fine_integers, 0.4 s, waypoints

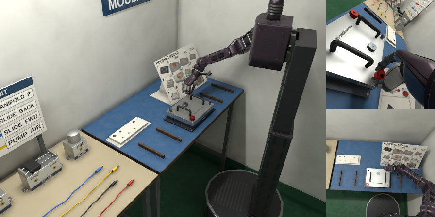R 455 -118 92, 1 1 -100, 49 87 1, 20, tips 8 21 104, 19 51 104, 9 57 105, -8 36 47, -18 35 42. Base. Camera 1 1423 1070, 32 -76 -57, -92 -38 0
45468,-11763,9201,7913,30360,221,2003,770,2115,10370,1943,5053,10419,903,5703,10534,-837,3590,4651,-1812,3510,4249,0,0,0

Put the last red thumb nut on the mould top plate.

45384,-11768,8772,7925,30364,216,511,1692,5553,8784,1763,4031,10025,425,3398,9300,-892,3557,4673,-1779,3511,4258,17,11,1
